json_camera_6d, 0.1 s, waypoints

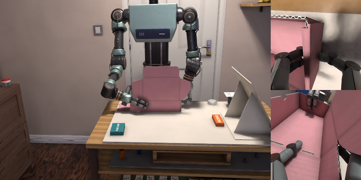R 56 92 1471, 92 38 6, 9 -6 -99, 65, tips 0 -41 142, 12 42 143, -12 40 143. L 260 77 1507, -31 92 23, 95 31 3, 7, tips 0 12 127, 12 -10 132, -12 -14 127. Base. Camera 592, -3 -95 -32
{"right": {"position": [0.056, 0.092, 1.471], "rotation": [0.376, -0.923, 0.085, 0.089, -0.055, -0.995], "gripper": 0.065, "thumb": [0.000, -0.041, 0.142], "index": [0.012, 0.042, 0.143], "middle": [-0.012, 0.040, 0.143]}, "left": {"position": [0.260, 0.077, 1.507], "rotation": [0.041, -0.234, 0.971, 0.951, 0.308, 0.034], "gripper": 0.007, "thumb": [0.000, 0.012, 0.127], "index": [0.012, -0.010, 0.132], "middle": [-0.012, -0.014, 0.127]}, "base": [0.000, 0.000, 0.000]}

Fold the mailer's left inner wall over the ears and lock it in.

{"right": {"position": [0.056, 0.101, 1.475], "rotation": [0.388, -0.917, 0.096, 0.087, -0.067, -0.994], "gripper": 0.071, "thumb": [0.000, -0.050, 0.142], "index": [0.012, 0.036, 0.142], "middle": [-0.012, 0.040, 0.143]}, "left": {"position": [0.261, 0.086, 1.509], "rotation": [0.056, -0.234, 0.971, 0.971, 0.241, 0.002], "gripper": 0.000, "thumb": [0.000, 0.003, 0.123], "index": [0.012, 0.011, 0.119], "middle": [-0.012, -0.012, 0.127]}, "base": [0.000, 0.000, 0.000]}
